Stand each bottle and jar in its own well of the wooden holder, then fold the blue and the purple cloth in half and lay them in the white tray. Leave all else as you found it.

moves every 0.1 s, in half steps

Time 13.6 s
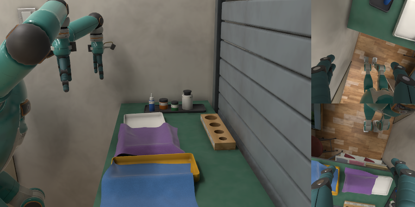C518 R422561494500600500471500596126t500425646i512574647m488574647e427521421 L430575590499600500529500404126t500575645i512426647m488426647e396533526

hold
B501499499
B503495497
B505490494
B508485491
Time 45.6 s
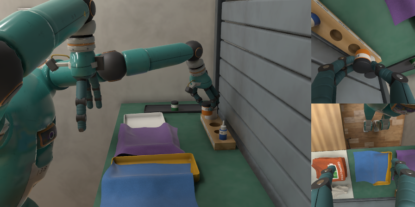C518 R459561416500600500497500600126t500425646i512574647m488574647e446521344 L547596525527593525433499574034t500525645i512473646m488474647e465544473

L555520475500532498500e517504526
L534524485500524498500
L516522493500518500500
L505518497
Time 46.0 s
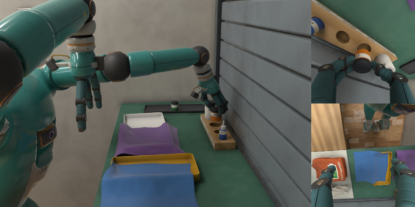C518 R459561416500600500497500600126t500425646i512574647m488574647e446521344 L553601522531593520446499584034t500525645i512473646m488474647e468546477

L500512500498504500500
hold
L500502500500500498500
L500500500
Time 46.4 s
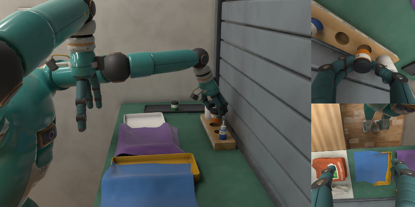C518 R459561416500600500497500600126t500425646i512574647m488574647e446521344 L553602522532593520447500585034t500525645i512473646m488474647e468546477

hold
hold
L496508501
L491518502
L493524503
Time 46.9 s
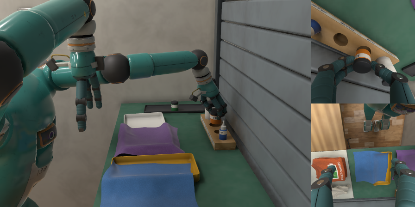C518 R459561416500600500497500600126t500425646i512574647m488574647e446521344 L552604522532593520446500584034t500525645i512473646m488474647e468547476

L498524502
L500524500
L500522500
L500516500
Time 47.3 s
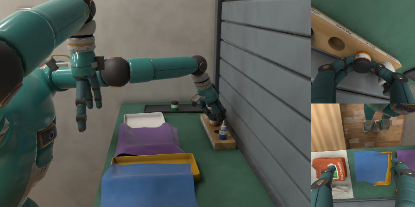C518 R459561416500600500497500600126t500425646i512574647m488574647e446521344 L552609523532593520446500584034t500525645i512473646m488474647e468550475

L500512500t500491497i500507498m500507498
Lt500497499i500502499m500502499
L500504500t500501500i500499500m500499500
Lt500502500i500498500m500498500
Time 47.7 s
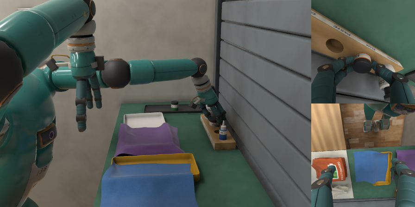C518 R459561416500600500497500600126t500425646i512574647m488574647e446521344 L552610523532593520446500584036t500526645i512473646m488473646e468551475

Lt500503500i500497500m500497500
Lt500504500i500495500m500496500
Lt500509500i500490501m500493500
Li500489501m500495500
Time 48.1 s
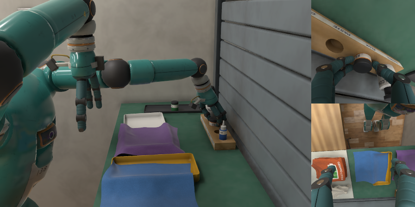C518 R459561416500600500497500600126t500425646i512574647m488574647e446521344 L552610523532593520446500584044t500531646i512470646m488469647e468551475

Lt500505500i500489501
L500498498i500491501
Re500500500 L493480496i500493501m500499500e493482494
L484462499500502500500t500498500i500502500m500501500
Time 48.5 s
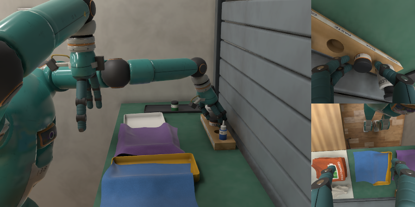C518 R460561416500600500497500600126t500425646i512574647m488574647e446521344 L551609522532593520446500584056t500536645i512460647m488466647e467549475

L467454521500504500500t500496500m500503500
L451460549500506500500t500491499i500509499m500507499
L441472573500508500500t500499500i500505500m500501500
L438482587500510500500i500504500e500460518
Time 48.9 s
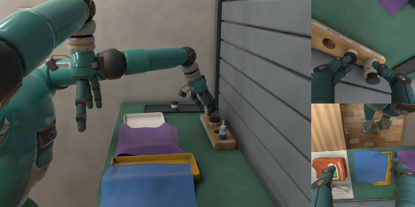C518 R459561416500600500497500600126t500425646i512574647m488574647e446521344 L542601531533593518450501587045t500530645i512466646m488470646e465542473

L439486591502512502500e504458529
L437486591502512502500
L437486591500510500500t500501500
L437484593500510500500
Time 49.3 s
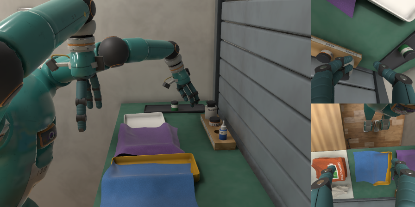C518 R459561416500600500497500600126t500425646i512574647m488574647e446521344 L529597551534593516458501591048t500533645i512467647m488468646e466534481

L437484593502510500500e510462557
L437486591502510500500
L441488585500510500500
L448494579500510502500
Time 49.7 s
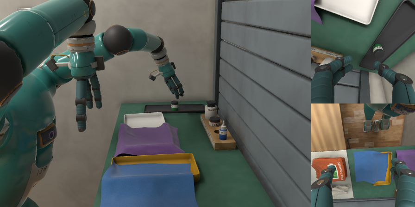C518 R459561416500600500497500600126t500425646i512574647m488574647e446521344 L516594570536593513465500594049t500533645i512467647m488468646e468526494

L464504564502510502500
L480516547502508500500
L494518525
L502516509500502500500e502500511
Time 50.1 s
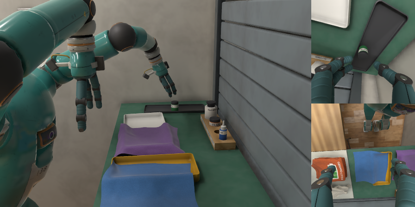C518 R459561416500600500497500600126t500425646i512574647m488574647e446521344 L510596580536593511470500595049t500533645i512467647m488468646e470526503

hold
hold
L502502500
L506514501
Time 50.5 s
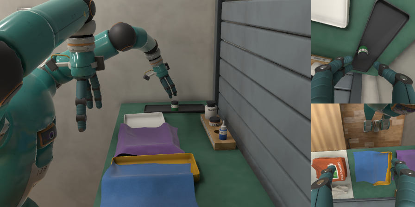C518 R459561416500600500497500600126t500425646i512574647m488574647e446521344 L511598580536593511471500596049t500533645i512467647m488468646e471526504

L512528503
L518542504
L520548504
L518546502t500496500i500503500m500503500
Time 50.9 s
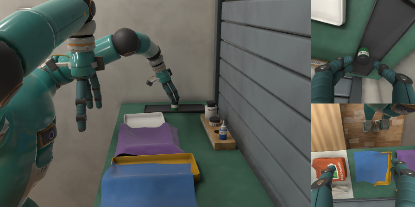C518 R459561416500600500497500600126t500425646i512574647m488574647e446521344 L514606581536593511471500596049t500533645i512467647m488468646e473531506

L514536501t500497500
L508522502t500495500i500505500m500505500
L504510501t500498500i500501500m500501500
Lt500494498i500505499m500505499
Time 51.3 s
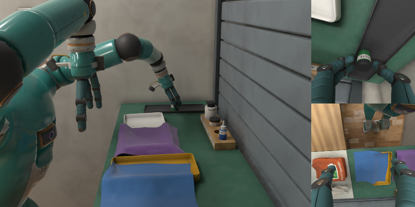C518 R459561416500600500497500600126t500425646i512574647m488574647e446521344 L516611581536593511470500596041t500529645i512471647m488472646e475535507

Lt500498500i500502500m500501500
Lt500494499i500505499m500504499
Lt500497501i500504501m500504501
Lt500496501
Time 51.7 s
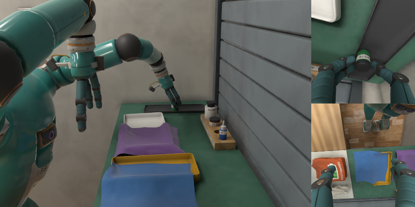C518 R459561416500600500497500600126t500425646i512574647m488574647e446521344 L516611581536593511471500596033t500524645i512475646m488475646e475535507

Lt500497501i500504501m500504501
Lt500495500i500505500m500505500
Lt500500499i500501500m500506500
Lm500503499
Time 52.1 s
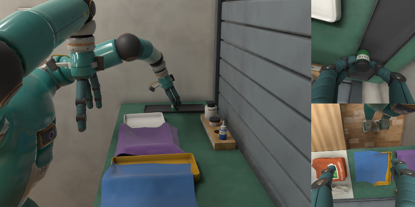C518 R459561416500600500497500600126t500425646i512574647m488574647e446521344 L516611581536593511471500596028t500523646i512477647m488479647e475535507

Lt500494498i500506498m500504498
Lt500487496i500509497m500506497
Lt500488497m500505498
Lm500506498
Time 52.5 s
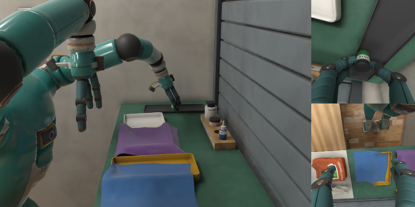C518 R459561416500600500497500600126t500425646i512574647m488574647e446521344 L516611581536593511471500596026t500522645i512478647m488480646e475535507

hold
Lm500507498
Lt500490497i500509497
hold
L500498500t500489497m500508498
L500486500500502500500i500510497
L500470500500504500500e493480503
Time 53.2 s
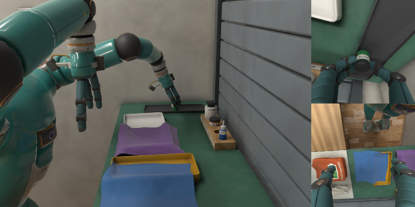C518 R459561416500600500497500600126t500425646i512574647m488574647e446521344 L516609581536593511472500596026t500521645i512478647m488480646e474534506

L503452497500512500500e489468506
L507442485500520500500t500488496e486464499
L519448461500526500500t500487495i500511496m500509497e485470482
L532458439500532500500e486476472
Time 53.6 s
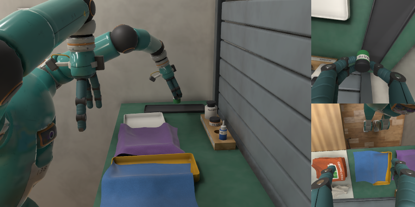C518 R459561416500600500497500600126t500425646i512574647m488574647e446520344 L519598576537593505487500599025t500521645i512478647m488480646e472528506

L539474423500536500500e487486464
L543484415500534500500i500512497m500510497e492496463
L546490410500532500500
L547494408500530500500e498522453
